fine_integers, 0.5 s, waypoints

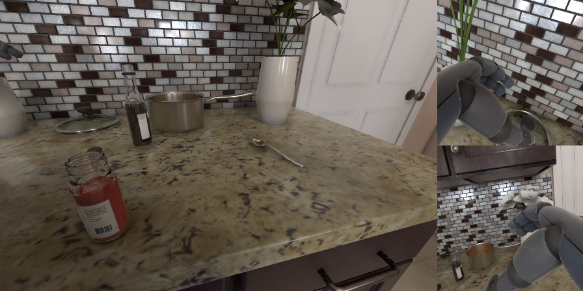R 423 -61 329, -9 85 -52, 88 31 36, 83, tips 17 -11 104, 26 92 107, 7 92 107. L 361 647 209, 82 -4 -57, -8 -100 -5, 66, tips 17 -1 106, 26 -82 107, 7 -82 107. Camera 232 48 187, 77 47 -43, 52 -86 0
42251,-6097,32887,-11505,-20299,-10712,8260,1666,-1082,10422,2632,9174,10657,718,9174,10657,36096,64667,20885,-27735,1550,-14549,6613,1693,-68,10634,2632,-8241,10650,718,-8241,10650

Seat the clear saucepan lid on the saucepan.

42279,-6082,32877,-11495,-20301,-10726,8260,1666,-1081,10422,2632,9174,10657,718,9174,10657,45763,69706,8652,-26683,-4971,-12441,7195,1702,377,10540,2632,-8425,10691,718,-8427,10691
